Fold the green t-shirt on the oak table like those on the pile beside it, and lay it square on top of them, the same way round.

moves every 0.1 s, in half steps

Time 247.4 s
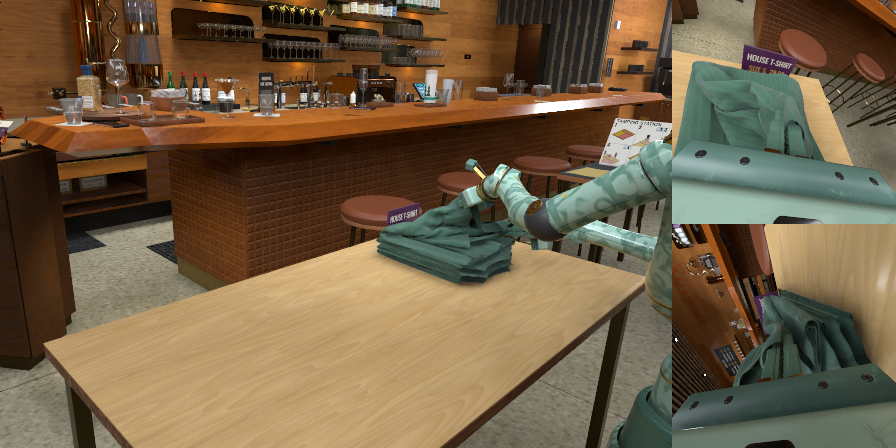C516 R632617640429529564522596481002e727601561 L594594638471550582588480543002e613572520

L506520471509486486500
L504520470511482483500
L504520470514480480500
L504522467516478480500e524538468
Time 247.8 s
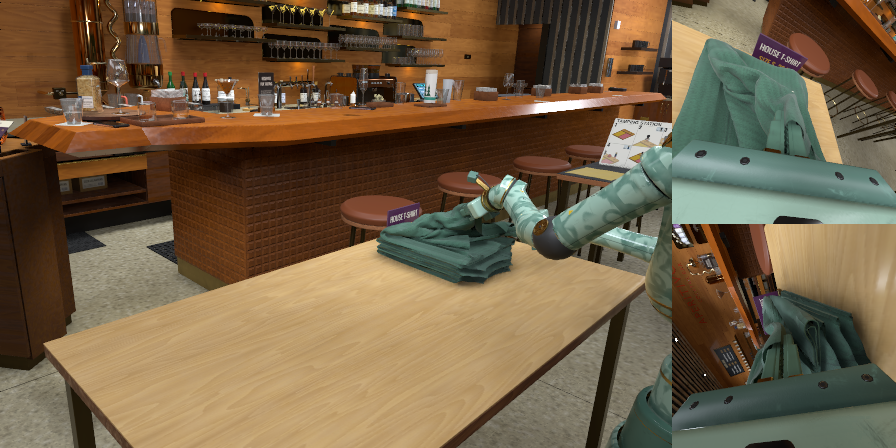C516 R632617640429529564522596481002e727601561 L595599631468548582578464552002e616580514

L502520466516478480500
L498520465516478480500
L497520466516478480500
L497520466516478480500
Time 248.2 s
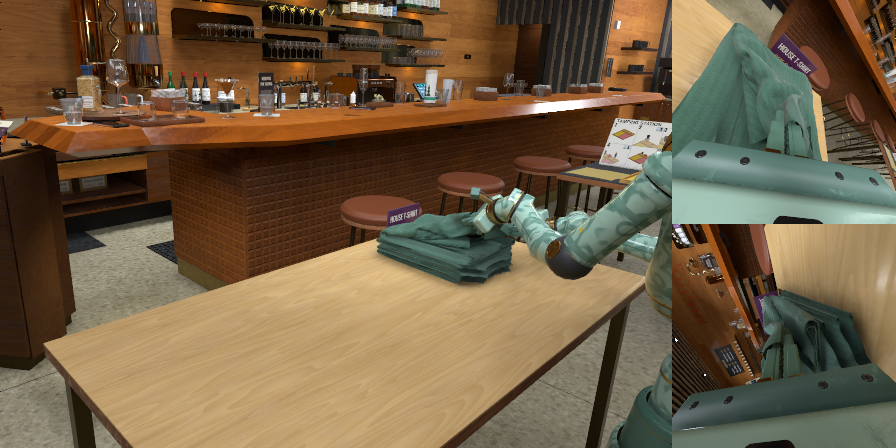C516 R632617640429529564522596481002e727601561 L595604623461543582562447558002e622588507

L497518466515480479500
L495518468515480479500
L494518469516478480500
L494518472515478481500
